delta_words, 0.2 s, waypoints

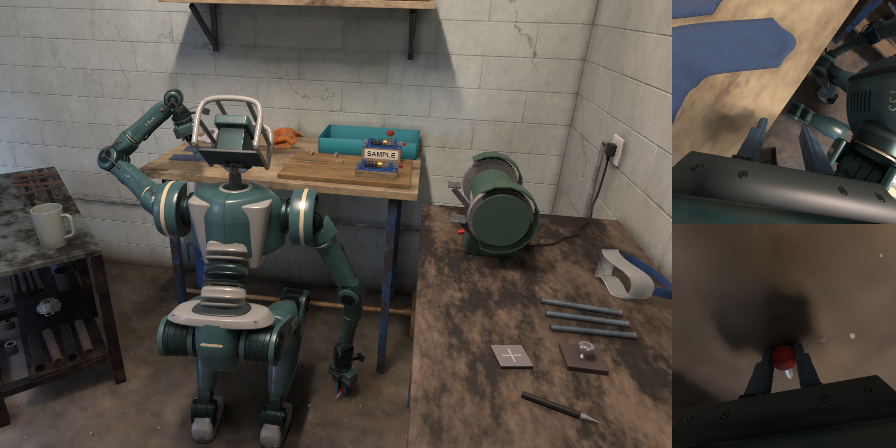R 57 1411 1511, 0 100 0, 73 0 -69, 28. L -482 523 1729, 30 95 3, 21 -4 -98, 44. Base. Camera 1424, 1 41 91, 100 -2 0

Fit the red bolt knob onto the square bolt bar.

R left 1 up 12 near 1 tipaway 0 close 28 L right 0 B500500500
